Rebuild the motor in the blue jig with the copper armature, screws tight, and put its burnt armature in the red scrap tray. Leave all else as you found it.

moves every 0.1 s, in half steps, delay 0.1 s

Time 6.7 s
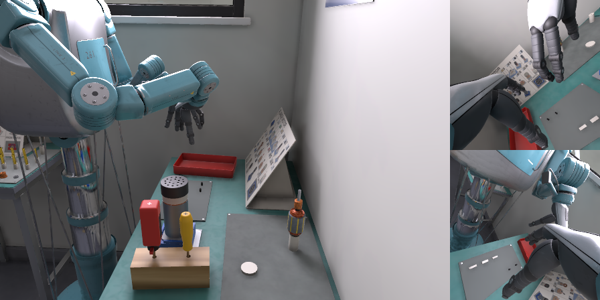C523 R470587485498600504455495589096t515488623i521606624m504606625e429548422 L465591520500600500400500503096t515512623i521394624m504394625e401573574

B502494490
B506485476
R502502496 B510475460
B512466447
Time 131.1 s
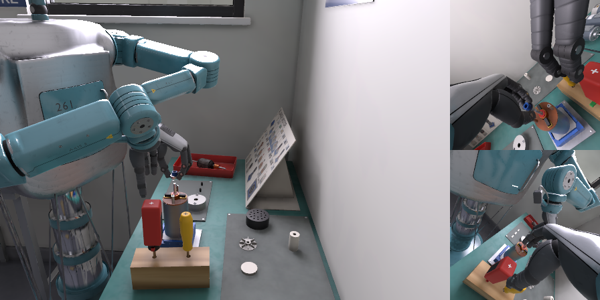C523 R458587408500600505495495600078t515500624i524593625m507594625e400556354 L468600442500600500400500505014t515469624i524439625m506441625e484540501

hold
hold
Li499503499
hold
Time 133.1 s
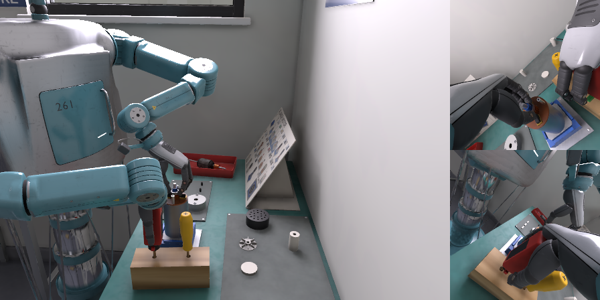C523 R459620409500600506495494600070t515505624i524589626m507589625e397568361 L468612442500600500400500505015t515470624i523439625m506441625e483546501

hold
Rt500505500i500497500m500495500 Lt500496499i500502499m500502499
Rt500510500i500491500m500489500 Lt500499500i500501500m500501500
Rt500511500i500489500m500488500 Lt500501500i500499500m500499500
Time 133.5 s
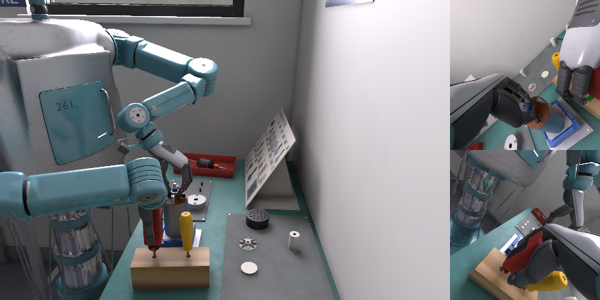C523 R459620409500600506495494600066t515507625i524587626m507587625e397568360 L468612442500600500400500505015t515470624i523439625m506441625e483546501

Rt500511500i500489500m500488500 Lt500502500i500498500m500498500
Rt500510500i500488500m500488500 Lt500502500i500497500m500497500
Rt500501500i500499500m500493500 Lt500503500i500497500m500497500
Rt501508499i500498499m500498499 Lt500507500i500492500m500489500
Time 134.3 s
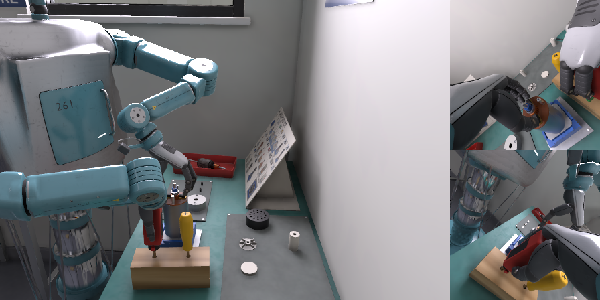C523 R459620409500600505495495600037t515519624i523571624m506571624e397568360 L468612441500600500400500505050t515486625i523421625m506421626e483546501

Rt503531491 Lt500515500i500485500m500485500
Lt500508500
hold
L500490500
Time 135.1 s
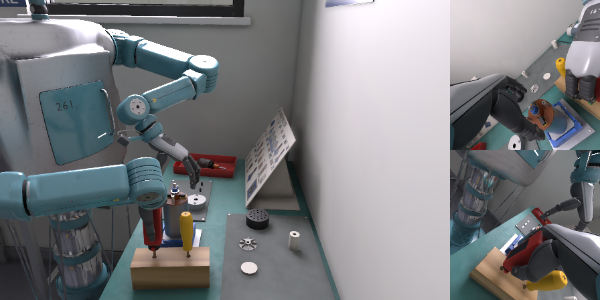C523 R459620409500600505495495600036t515519624i524570624m507571625e397568360 L468605443500600500400500505085t515503625i524403625m506404626e484543501

R500480500 L537476567e516472578
R501466502 L543498586e510480600
R499456503 L541516591
R498450501 L533534588
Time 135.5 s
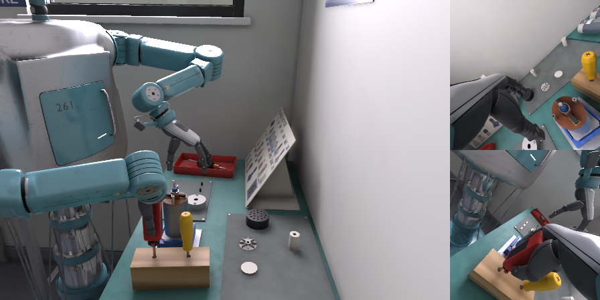C523 R459616409500600505495495600037t515519624i524570624m507571625e397567359 L476602457500600499400500505085t515503625i524403625m506404626e487537517

R500440500 L521554580
R500434500 L510568574e482522571
R500432500 L506576569e480524559
R502438499 L502580566e478526551
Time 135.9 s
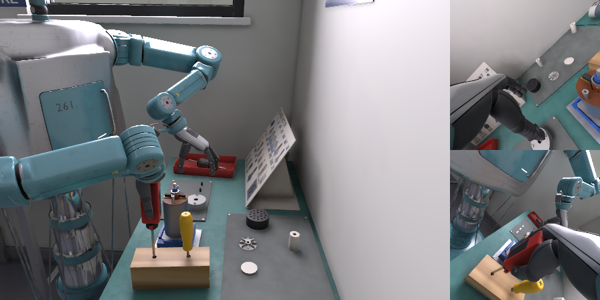C523 R459603409500600505495495600036t515519624i524570625m507571625e398563357 L480614474500600500400500505085t515503625i524403625m506404626e484540536

R500450500 L498582562
R499466498 L491580556
L488578549e471546534
L486566539
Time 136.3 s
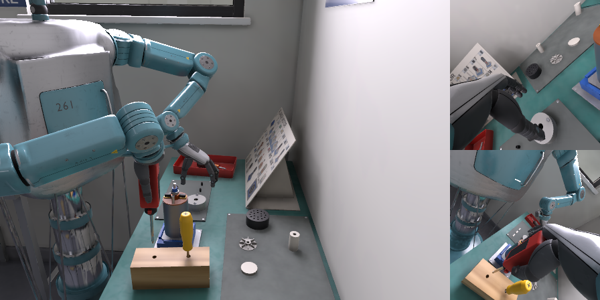C523 R459594409500600506495494600036t515519624i524570625m507571625e400559355 L479631487500600500400500505085t515503625i524403625m506404626e480546546

L490546528
L494526516
R500498500 L496512506
hold
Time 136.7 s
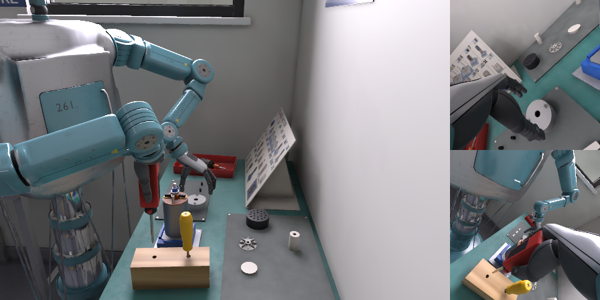C523 R459594409500600506495494600036t515519624i524570625m507571625e400559355 L477640492500600500400500505085t515503625i524403625m506404626e476552550

hold
L502500499502500499500
hold
Rt502532490i499488498
hold
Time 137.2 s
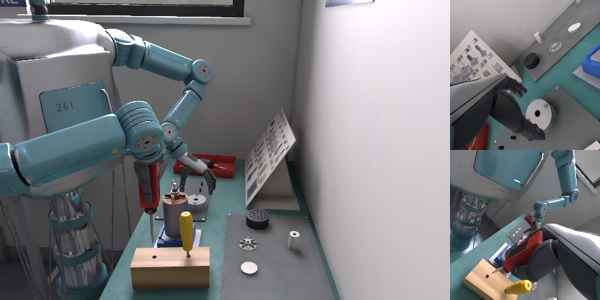C523 R459594409500600506495494600036t515519624i524570625m507571625e400559355 L478641492500600501400500505085t515503625i524403625m506404626e476552549

hold
L497514499
L496530500498500501500
L496538500
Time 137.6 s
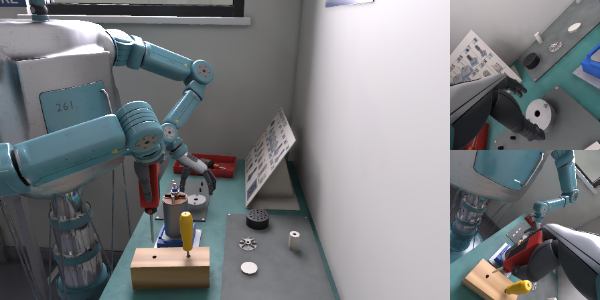C523 R459594409500600506495494600036t515520624i524570625m507571625e400559355 L478642492500600500400500505085t515503625i524403625m506404626e476553549

L498536501
L498530501
L500524500
L498516501
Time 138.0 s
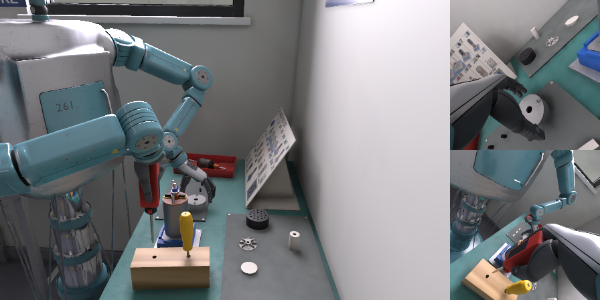C523 R459594409500600506495494600036t515520624i524570625m507571625e400559355 L477649492500600500400500505085t515503625i524403625m506404626e475557547

Le501500493
L500500500
hold
Lt500499500i500503500m500502500
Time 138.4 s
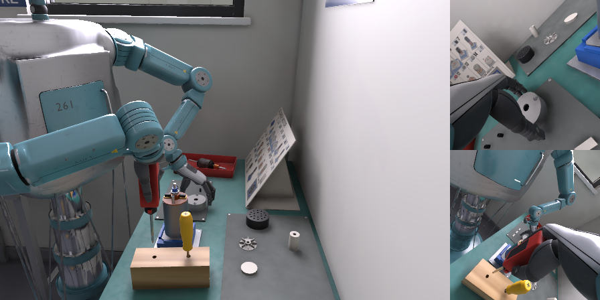C523 R459594409500600506495494600036t515520624i524570625m507571625e400559355 L477651492500600500400500505085t515503625i524403625m506404626e475558546

Lt500497500i500505500m500504500
hold
Lt500497500i500505500m500504500
Lt500497500i500505500m500505500
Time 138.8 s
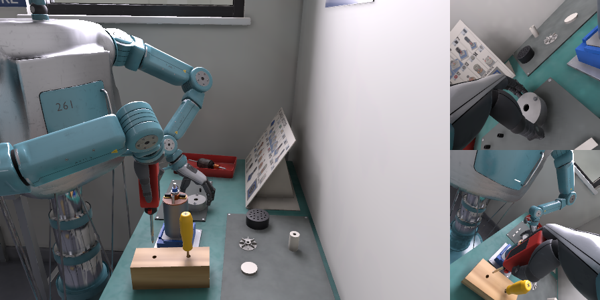C523 R459594409500600506495494600036t515520624i524570625m507571625e400559355 L477651492500600500400500505078t515500625i523408625m506407626e475558546

Li500505500
Lt500497500i500505500m500505500
Li500505500m500505500
Lt500498500i500505500m500505500
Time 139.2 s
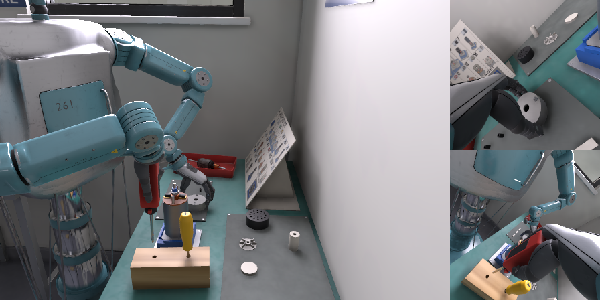C523 R459594409500600506495494600036t515520624i524570625m507571625e400559355 L477651492500600500400500505069t515497625i523414625m506413626e475558546

Lt500498500i501500500m501505500
Lt500502500i500499500m501505500
Lt500497500i500502500m500502499
Lt500491500i499505500m500503499
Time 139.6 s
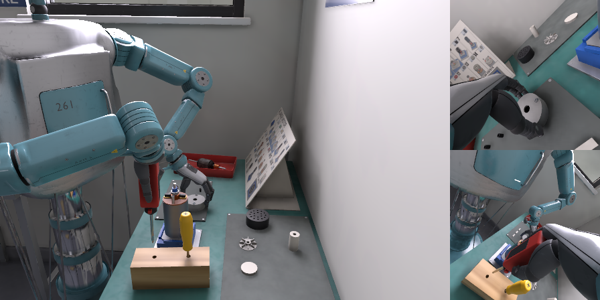C523 R459594409500600506495494600036t515520624i524570625m507571625e400559355 L477651492500600500400500505067t515498625i524415625m507417626e475558546

Lt501485500i500507500m499504499
L500496500m500505499
L500480500t501487500i500508500m500507499e497496512
L501462497m500508499e493490525
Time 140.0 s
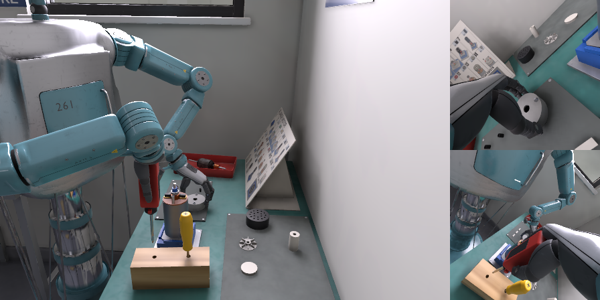C523 R459594409500600506495494600036t515520624i524570625m507571625e400559355 L477650492500600500400500505064t515496625i524417626m506416625e475558546

L504440489
L508424479i499507499
L514412466
L514408457e522464486
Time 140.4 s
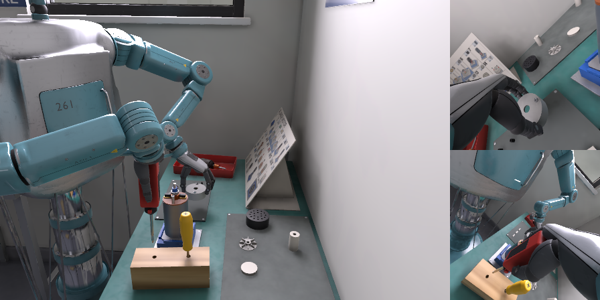C523 R459594409500600506495494600036t515520624i524570625m507571625e400559355 L478636489500600500400500505064t515496625i524418626m506417625e475554550

L511408450e527466471
L504410444e526470460
L500412439e530466448
Rt504532490m499486495 L497416436e530464437
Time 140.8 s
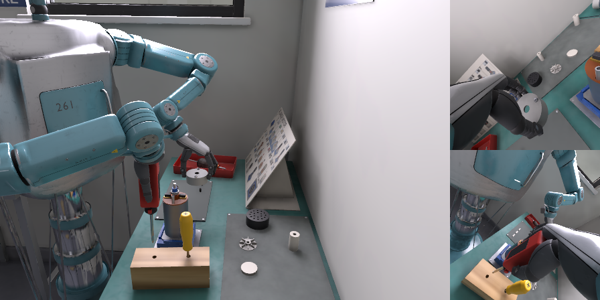C523 R459594409500600506495494600036t515520624i524570625m507571625e400559355 L480617478500600500400500505064t515496625i524418625m506417625e480547545

L492422431e528468429
L485428426e524474418
L475448417e517488403
L464468411e507498390
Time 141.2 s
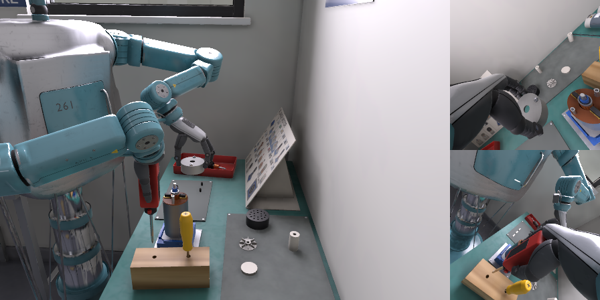C523 R459594409500600506495494600036t516520624i524571625m507571625e400559355 L478600462500600500400500505064t515496625i524418625m506417625e486540530

L458486413e500486384
L457496420e496466389
L468502442e491464414
L480502463e490480447
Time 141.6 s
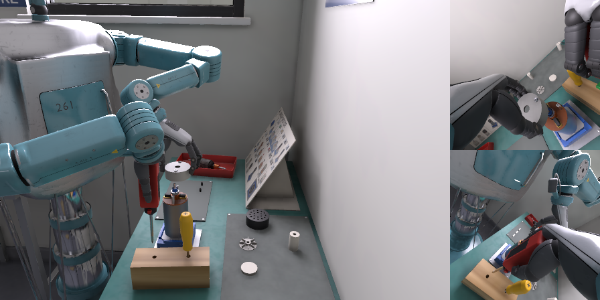C523 R459594409500600506495494600036t516520624i524571625m507571625e400559355 L469598445500600500400500505064t515496625i524418625m506417625e486536506

L490500482
hold
hold
hold
hold
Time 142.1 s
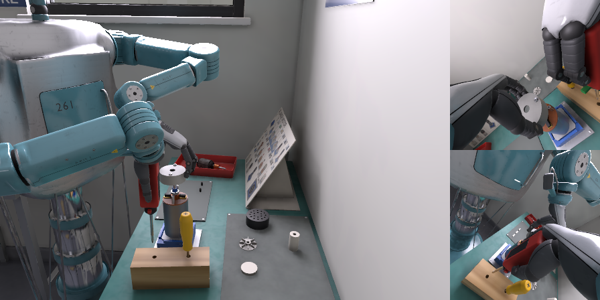C523 R459594409500600506495494600036t516520624i524571625m507571625e400559355 L467598441500600500400500505064t515496625i524418625m506417625e485534499

L502512495506500499500e498490486
L505524491513500499500e493484468
R500498500 L505530491511500500500e493494473
L503530497506500499500
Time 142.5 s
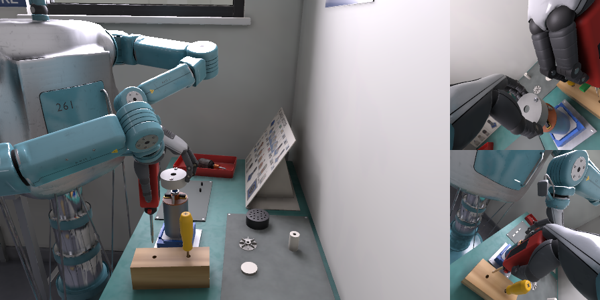C523 R459594409500600506495494600036t516520624i524571625m507571625e400559355 L468602440500600505400500505064t515496625i524418625m506417625e484532495

L500526500
L500516500
L501510502
L500506504
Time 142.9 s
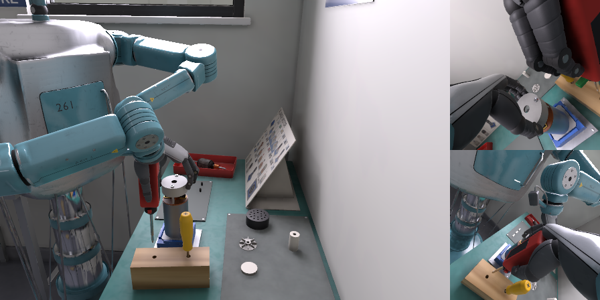C523 R459594409500600506495494600036t516520624i524571625m507571625e400559355 L468606440500600507400500505064t515496625i524418625m506417625e483534493

hold
hold
Rt502532490m499486496 L501504502496500502500
L501508502492500501500t499486500m500506499
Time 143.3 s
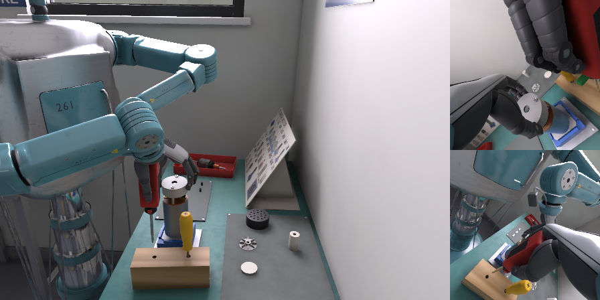C523 R459594409500600506495494600036t516520624i524571625m507571625e400559355 L468607440500600507400500505064t515496625i524418625m506417625e483535494

L499510503491500499500
L499508503491500499500
L500506500
L500502500
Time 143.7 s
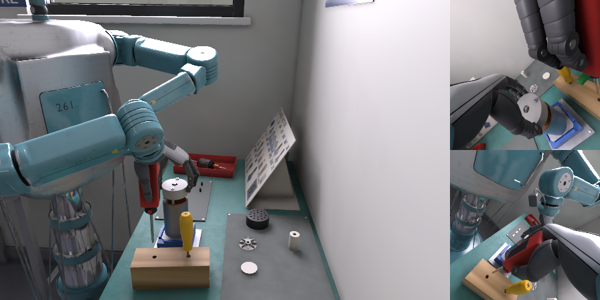C523 R459594409500600506495494600036t515520624i524571625m507571625e400559355 L468609441500600501400500505064t514496625i524418625m506417625e484536496

hold
hold
Lt502487500
hold
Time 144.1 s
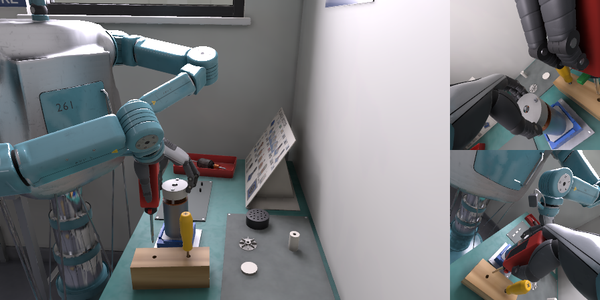C523 R459594409500600506495494600036t515520624i524571625m507571625e400559355 L468609441500600500400500505064t514496625i524418625m506417625e484537497

hold
L500502500
L498504501
L498506501
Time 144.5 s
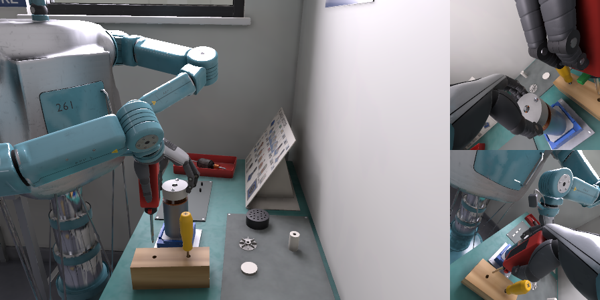C523 R459594409500600506495494600036t515520624i524571625m507571625e400559355 L468609441500600500400500505064t515496625i524418625m506417625e484537497

L500506500
L500508500
L500510500
L500510500
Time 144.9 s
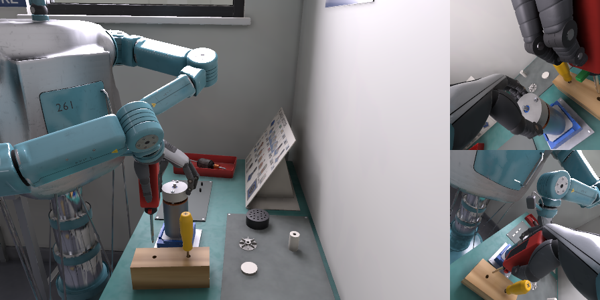C523 R459594409500600506495494600036t515520624i524571625m507571625e400559355 L468611441500600501400500505064t515496625i524418625m506417625e484538496

L500510500
hold
L500502500
hold
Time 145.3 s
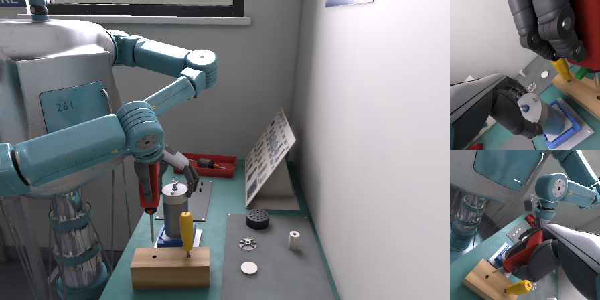C523 R459594409500600506495494600036t515520624i524571625m507571625e400559355 L468613441500600500400500505064t515496625i524418625m506417625e483539496

hold
L498502501t500488500i500506500
Lt500494500i500503500m500503500
Lt500501500i500499500m500499500
Lt500501500
L500502500t500502500i500498500m500498500
Lt500502500i500498500m500498500
Lt500504500i500496500m500496500
Lt500509500i500487500m500488500
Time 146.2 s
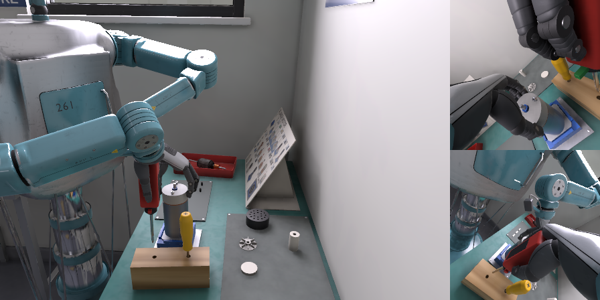C523 R459594409500600506495494600036t515520624i524571625m507571625e400559355 L468613441500600500400500505069t515499624i524415625m506415625e483539496

Lt500512499i500486501m500483500
Li500484499m500483500
hold
Li500495498
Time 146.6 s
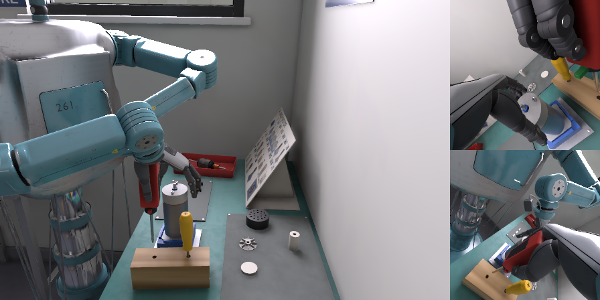C523 R459594409500600506495494600036t515520624i524571625m507571625e400559355 L468613441500600500400500505096t515510624i524399626m507398626e483539496

hold
Lt500501500
hold
hold
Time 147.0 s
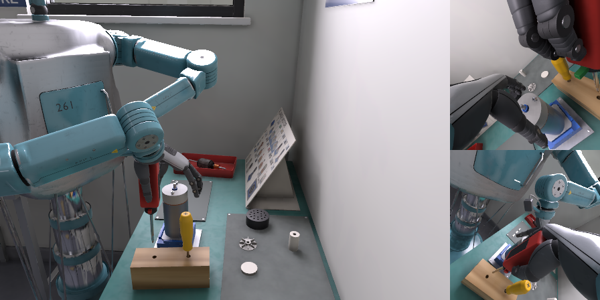C523 R459594409500600506495494600036t515520624i524571625m507571625e400559355 L468613441500600500400500505096t515512623i524395624m507394626e483539496

hold
R500484500498504501500 L500484500
R500462500498510501500e500478489 L500464500e506472504
R500436500496520500500 L500448500497504497500e506462504
R500416500494528501500 L502440499494508492500
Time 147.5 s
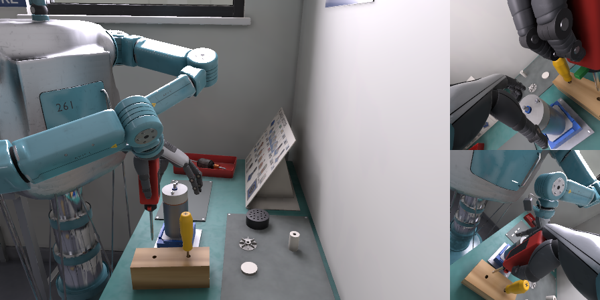C523 R459590409500600505498495600036t515520624i524571625m507571625e400557354 L468609441500600500400500505096t515512623i524394624m507394626e484537497

R505414502494532502500 L505448496492512482500
R514426503496532502500 L508462494489516474500
R524442500498532501500 L508474494488520472500
R534454498498534501500 L508478492487520471500
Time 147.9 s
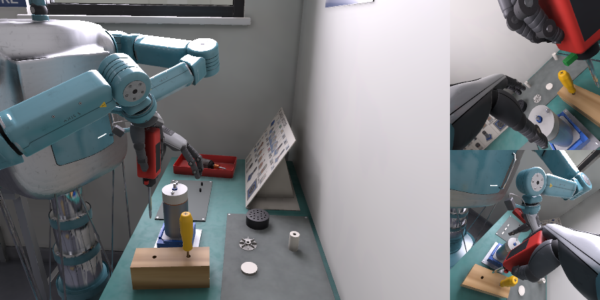C523 R460574409500600501520499598036t515520624i524571625m507571625e401549351 L470598440512599494402513513096t515512623i524394624m507394626e485530497

R543464499500534500500 L508482492486520471500e495486489
R548474499499534498500 L508482494486520471500
R549480498499534498500 L508482494487520471500
R552484499500534500500 L508482494486520471500
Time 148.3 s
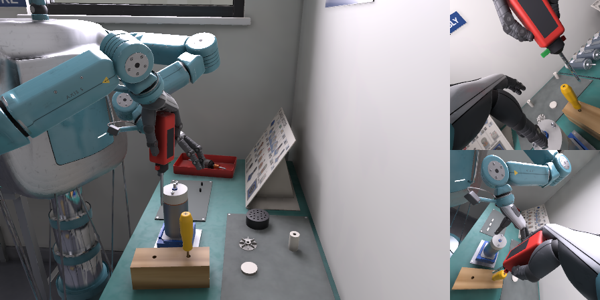C523 R469566409500600500544500590036t515520624i524571625m507571625e404544352 L472594438531593481410535526096t515512623i524394624m507394626e484527496

R552486499500534500500 L510482493486520471500e501512508
R554486499499534498500 L511482495486518471500e504520514
R548488499499528498500 L509484496487518471500e507524521
R537490499499522498500 L509484496487520471500e506526528
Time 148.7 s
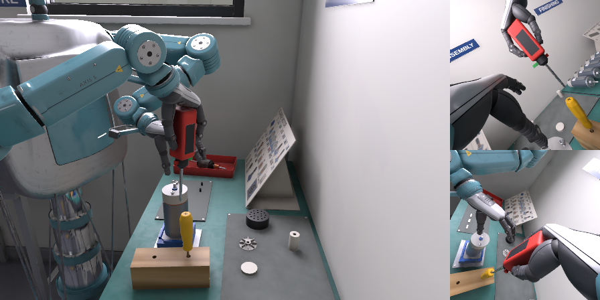C523 R480563408499600500566500575036t515520624i524571625m507571625e409541356 L475589436546582466424556533096t515512623i524394624m507394626e485528497

R522492499500514500500 L510484493486520471500e506528534
R509496501500506500500 L510484493485520470500e508528538
L510484493485520470500e507526541
R498498501499500498500 L511482495486520471500e504524544
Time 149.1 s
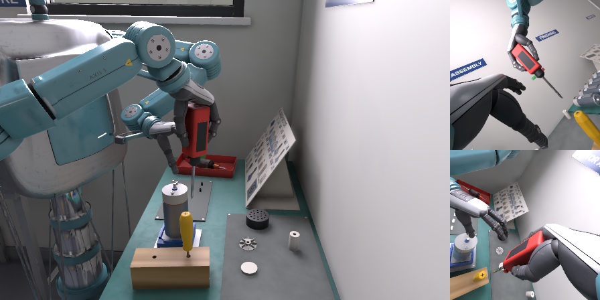C523 R486562408499600500574500567036t515520624i524571625m507571625e412540358 L478585434556566451444574536096t515512623i524394624m507394626e486534504

L511484495486520473500e503520542
L509488496488516477500e502516536
L505492496494510485500e500512526
L502496499498504494500e500504511
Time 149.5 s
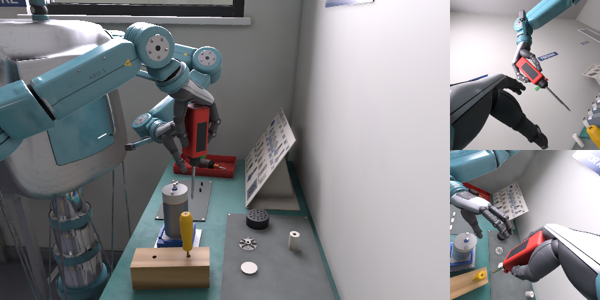C523 R486562408500600500574500567036t515520624i524571625m507571625e412540357 L480581432560549437465587535096t515512623i524394624m507394626e486539512

hold
hold
hold
hold
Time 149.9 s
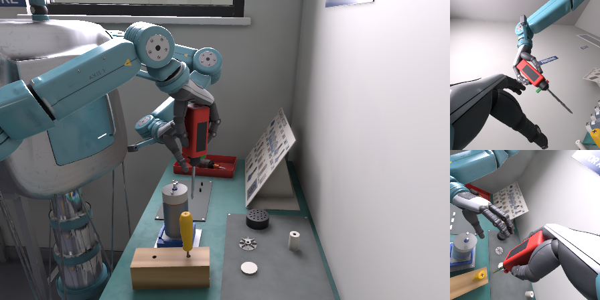C523 R486562408500600500574500567036t515520624i524571625m507571625e412540357 L480581432560547436468588534096t515512623i524394624m507394626e486539513

R500498500 L510508487e498512505
L520516476e495526509
L526522469e492532508
L527522467e493532503
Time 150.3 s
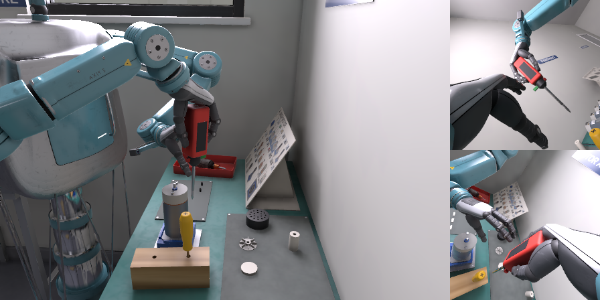C523 R486562408500600500574500567036t515520624i524571625m507571625e412540357 L483583429560547436467588534096t515512623i524394624m507394626e486542514

L525520467e491532499
L520518470e490532498
L504512474
L489506481
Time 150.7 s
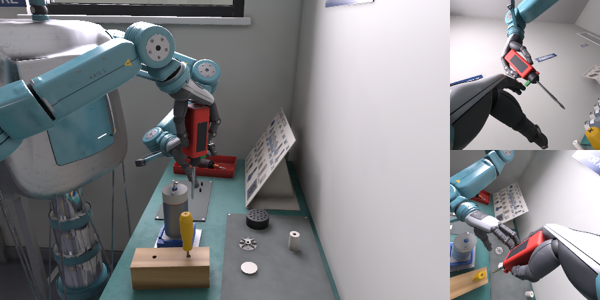C523 R486562408500600500574500567036t515520624i524571625m507571625e412540357 L488587422561547436468588534096t515512623i524394624m507394626e484549514

L485500485i500500501
L484498487
hold
L498500501
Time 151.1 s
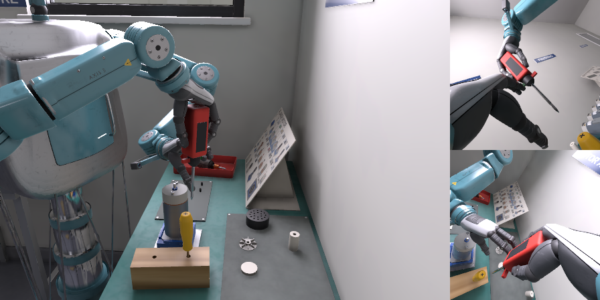C523 R486562408500600499574500567036t515519624i524570625m507571625e412540357 L485587419561547436467588534096t515512623i523394624m507394626e483551511

L509500511
L515496524
L497482543
L474472555501498502500e500500555
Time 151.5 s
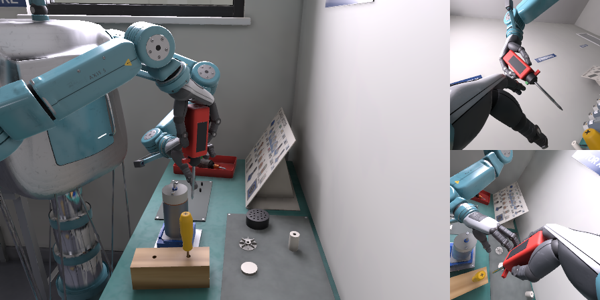C523 R486562408500600500574500567036t515520624i524570625m507571625e412540357 L487587423560547436467588534096t515512623i524394624m507394626e484550514

L482478560508494509500
L504492559516490517500
L523502553518488523500
L531512547522486525500
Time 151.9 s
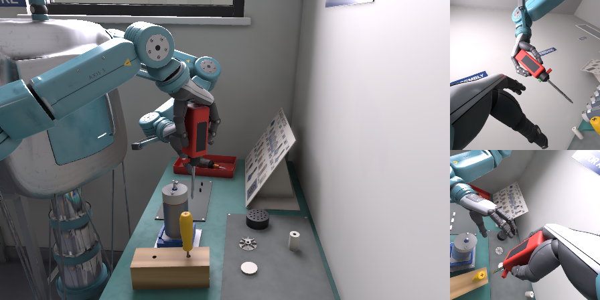C523 R486562408500600500574500567036t515520624i524570625m507571625e412540357 L485584435559557443458582539096t515512623i524394624m507394626e484548527

L536516543522486525500e501464539
R497498503500502500500 L538518542522486525500e502462534
R487498516500510500500 L539522540523486527500e499466533
R479500531499520498500 L542528536521488528500e497468529
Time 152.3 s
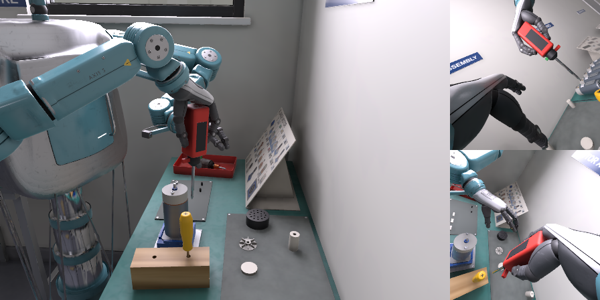C523 R485562409500600500575500566036t515520624i524570625m507571625e412540357 L493588446551576460439565546096t515512623i524394624m507394626e484541536

R470502541500530496500 L547532534519488529500e498468525
R464504548501534497500 L550538531519488529500e499472518
R463502551501534497500 L554544525519490529500
R466502552501534497500 L558550523519492529500
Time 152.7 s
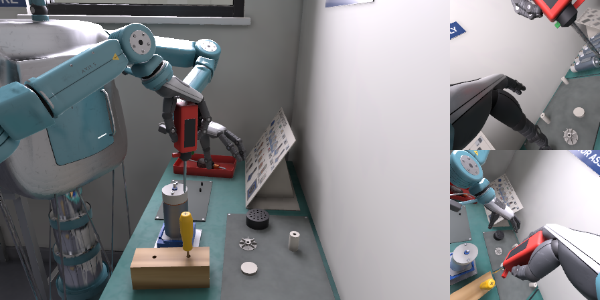C523 R479563418502600499588498548036t515520624i524570625m507571625e410541356 L502596453535590476423543548096t515512623i524394624m507394626e484534541

R466504552501534497500 L558552523520492531500
R464504553501534497500 L558552523520490531500
R465512550501534497500 L557554521517490530500e509486470
R469520544499530498500 L554550520516490528500
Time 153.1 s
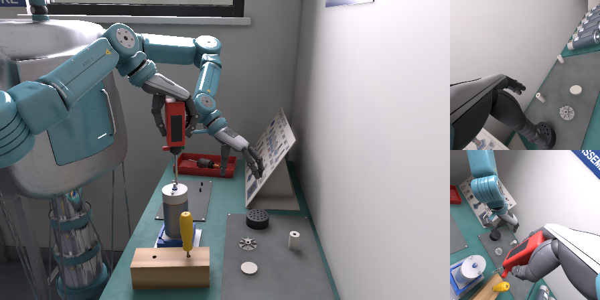C523 R471564429505600499597495525036t515520624i524570625m507571625e414542360 L514608458515598491413517547096t515512623i524394624m507394626e484531540

R480526528499518498500 L544538516514492522500
R490526513500508500500 L529526512509496516500
R497516503 L515514504
hold
